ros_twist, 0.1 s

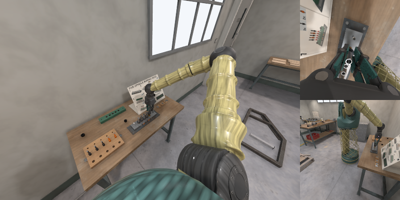R 614 -498 932, -1 0 -100, -100 -2 1, 17. Base. Camera 114 -58 1608, 57 -51 -64, -66 -75 0

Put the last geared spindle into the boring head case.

twist: {linear: {x: -0.005, y: 0.004, z: -0.037}, angular: {x: 0.00, y: 0.00, z: 0.00}}
gripper: {position: 0.000}
cmd_vel: {linear: {x: 0.000, y: 0.000}, angular: {z: 0.00}}
